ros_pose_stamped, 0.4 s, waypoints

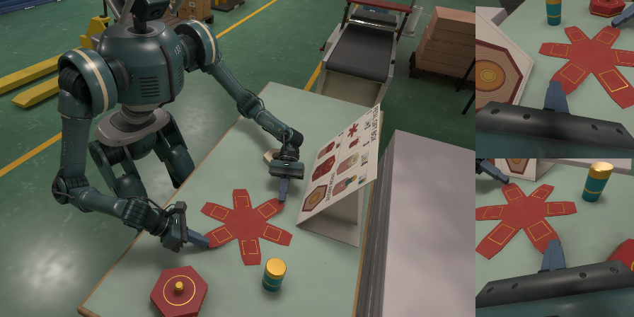R 504 -212 24, 60 56 -58, 75 -64 16, 0. L 575 82 26, 39 -72 -58, -92 -33 -21, 0. Base. Camera 864 -609 771, -44 63 -63, 78 62 8
right_pose: {position: {x: 0.5036, y: -0.2116, z: 0.0242}, orientation: {x: -0.790, y: -0.406, z: -0.443, w: 0.124}}
right_gripper: {position: 0.0000}
left_pose: {position: {x: 0.5753, y: 0.0817, z: 0.0261}, orientation: {x: 0.697, y: -0.551, z: 0.422, w: 0.182}}
left_gripper: {position: 0.0000}
base: {forward: 0.0000, left: 0.0000, turn_left: 0.000}

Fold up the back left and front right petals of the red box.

right_pose: {position: {x: 0.5147, y: -0.1965, z: 0.0479}, orientation: {x: -0.753, y: -0.498, z: -0.404, w: 0.145}}
left_pose: {position: {x: 0.5002, y: 0.0798, z: 0.0478}, orientation: {x: 0.752, y: -0.504, z: 0.390, w: 0.170}}
left_gripper: {position: 0.0005}
base: {forward: -0.0001, left: -0.0001, turn_left: 0.000}
